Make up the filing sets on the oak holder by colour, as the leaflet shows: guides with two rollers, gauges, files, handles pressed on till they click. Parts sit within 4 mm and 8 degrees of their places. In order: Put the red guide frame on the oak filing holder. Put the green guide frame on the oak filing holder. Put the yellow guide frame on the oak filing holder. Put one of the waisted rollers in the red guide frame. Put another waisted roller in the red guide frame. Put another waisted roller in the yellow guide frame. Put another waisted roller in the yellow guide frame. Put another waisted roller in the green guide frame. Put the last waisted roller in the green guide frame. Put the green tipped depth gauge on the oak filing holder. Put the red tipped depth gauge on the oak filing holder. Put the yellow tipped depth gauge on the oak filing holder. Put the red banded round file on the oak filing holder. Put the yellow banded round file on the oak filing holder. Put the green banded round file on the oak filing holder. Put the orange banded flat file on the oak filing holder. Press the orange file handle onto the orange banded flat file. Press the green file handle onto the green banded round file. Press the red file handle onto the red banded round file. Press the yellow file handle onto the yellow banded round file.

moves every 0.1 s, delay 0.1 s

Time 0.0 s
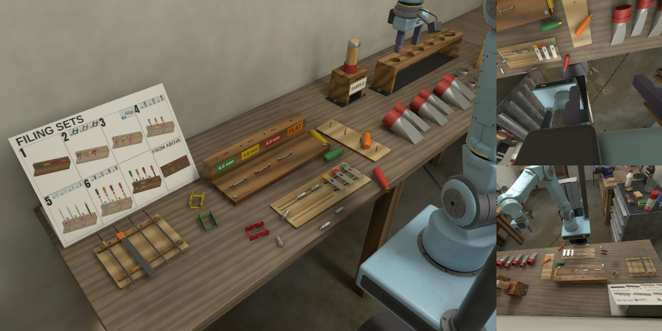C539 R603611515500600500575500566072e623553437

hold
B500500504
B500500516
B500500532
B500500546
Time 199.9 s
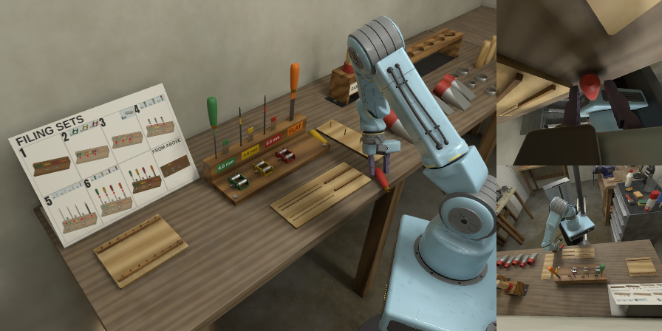C539 R596697486508590457598500518034e571586465

hold
hold
R500500500500500500465
hold
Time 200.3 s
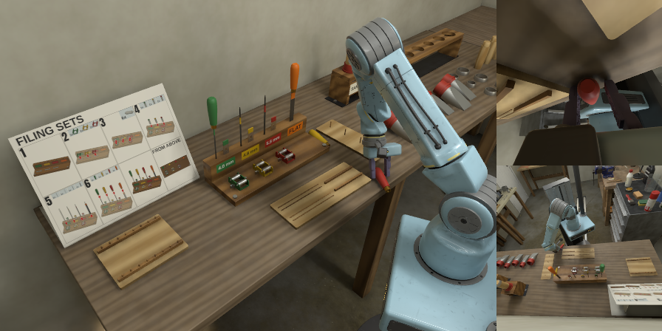C539 R596699486508590457598500518034e570587466

hold
hold
hold
hold
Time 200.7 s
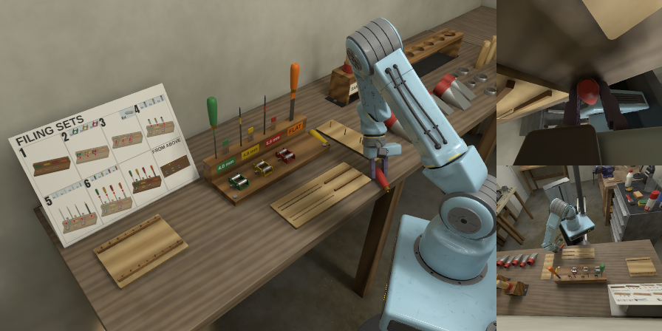C539 R596699486508590457598500518026e570587466

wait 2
R498489500501499501500
R495478502502499502500
R487472505506497504500
R479473508509495506500
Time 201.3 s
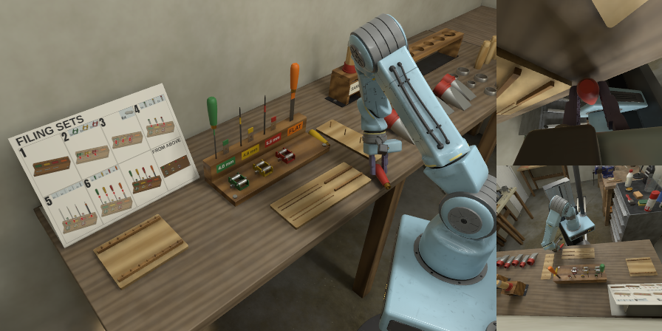C539 R595694486507591458598502519025e572583463

R473474510512494508500
R469475512513493509500
R467475512513493509500
R467475512514493509500
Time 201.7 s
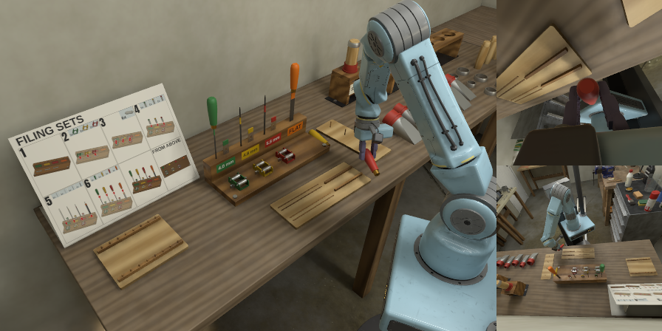C539 R584683490499597474595508529025e577572451

R467475512514493510500
R467475512514493510500
R467474512514493510500e512488480
R467474512514493510500
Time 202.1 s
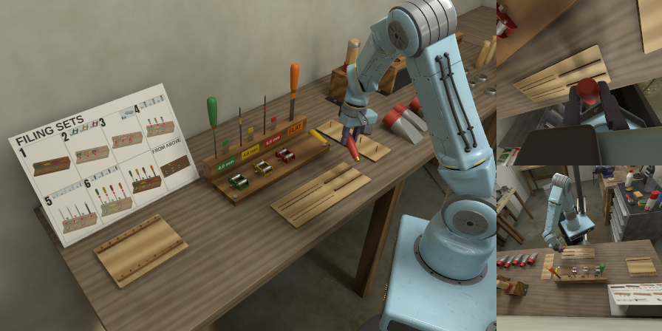C539 R570672496487599494590514541025e583565440

R467474512514492510500
R466473512515492510500
R466473512515493510500
R467474512514493510500
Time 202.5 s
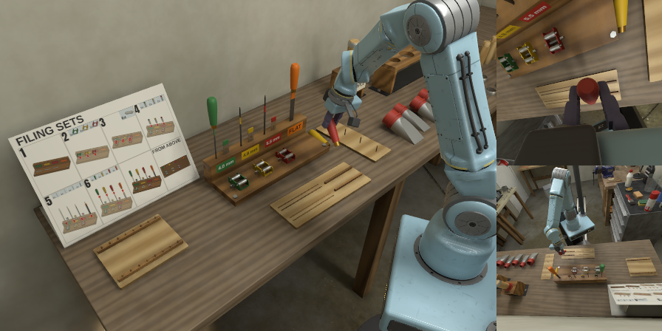C539 R555660501472595512582517555025e589560434

R467473512514493510500
R467473511514493509500
R467473511514493510500
R468473511514493510500
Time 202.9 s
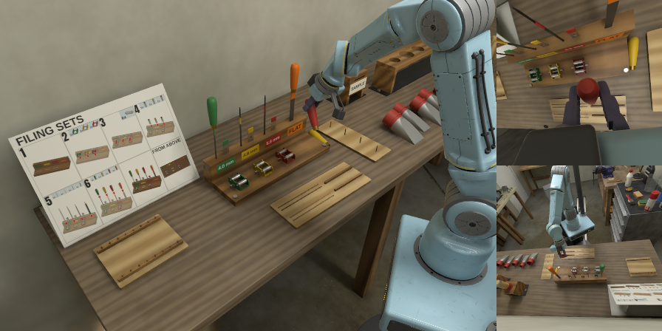C539 R541648506457586528573515566025e593558431

R468473511514493510500
R466472511514492510500
R467472511514493510500
R467472511514493510500e499502507
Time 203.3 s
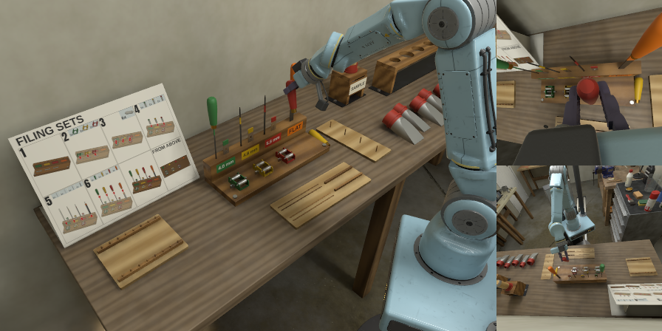C539 R526637510441571538563510577025e595558433

R468474510514493509500e495503507
R470478509513493509500
R481491507508495506500
R490502504504498504500
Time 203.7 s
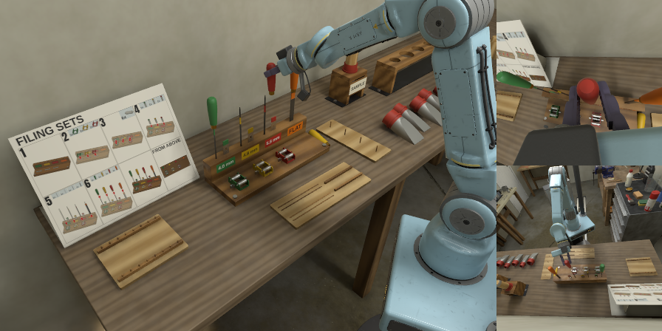C539 R513626514429554544554502584025e594559436

R496505501502499502500
hold
hold
hold
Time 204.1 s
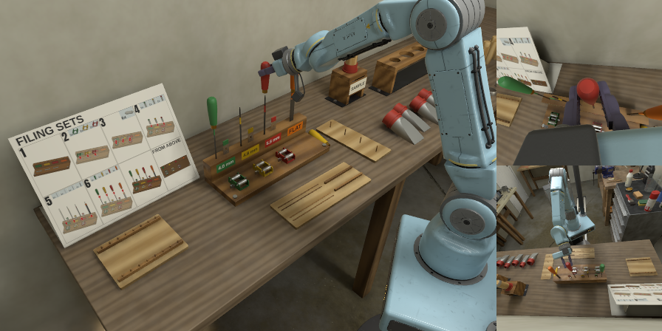C539 R510626515426550545552501586025e592560437

R500502500
R501504501
R500507501
R500510500
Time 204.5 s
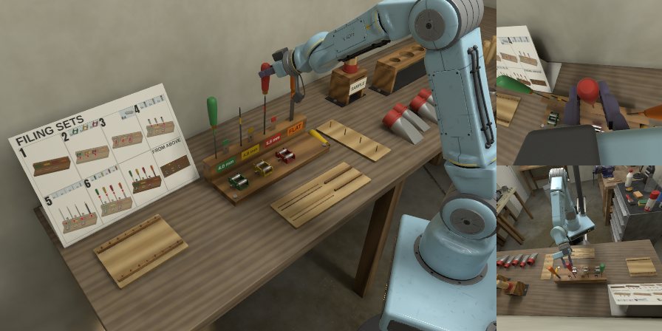C539 R510628515426550545552501586025e591560437

R500512500
R500513500
R500514500
R500514500
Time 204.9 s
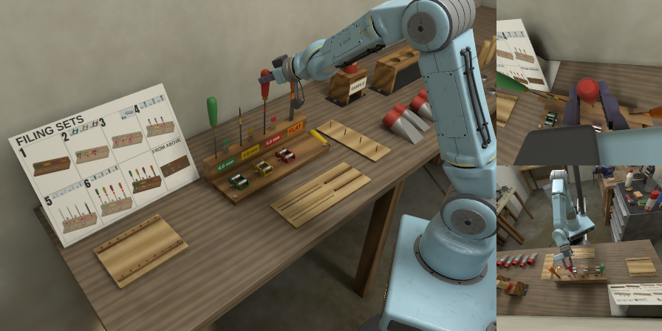C539 R510633515426550545552501586025e588562438

R500511500
R500508500
R501506500
R500506500
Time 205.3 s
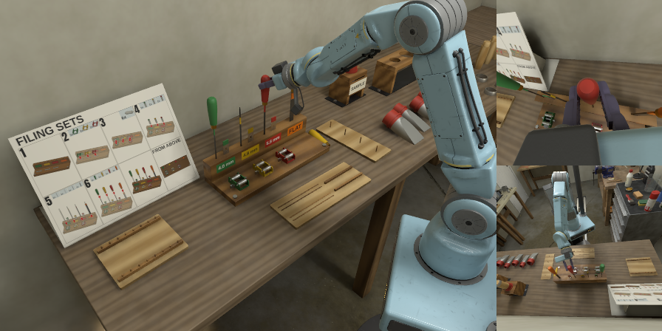C539 R510637515425549545552500586025e585563439

R499506500
hold
R500505500
R500504500
R500501500
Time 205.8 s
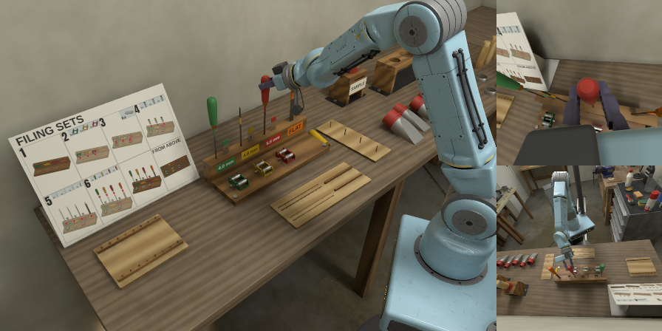C539 R510637515425549545552501586025e585563439

R499499500
R500496500
R500494500
hold
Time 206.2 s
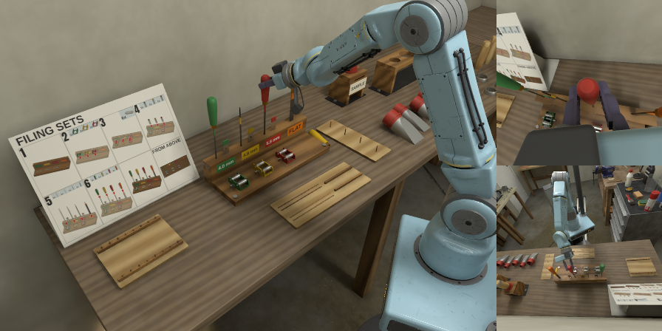C539 R510636515426550545552501586025e586563439

R500499500
hold
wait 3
R500501500
R500502499
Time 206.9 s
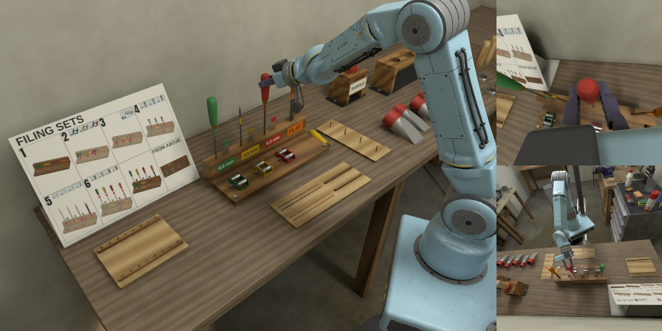C539 R510635515426550545552501586025e586563439

R500503499501501500500
R500503500
R500503500
R500502500
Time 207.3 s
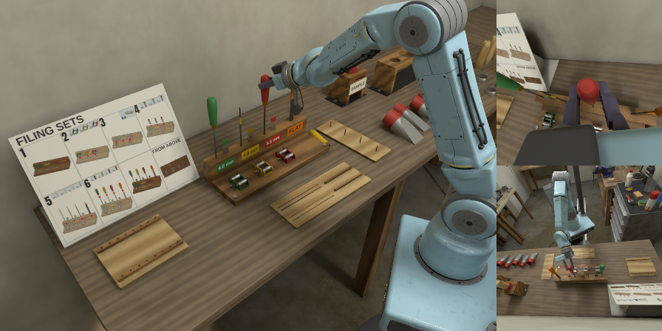C539 R510637515426549546552500585025e585563438

hold
R500500500
hold
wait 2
R500500500500500500513
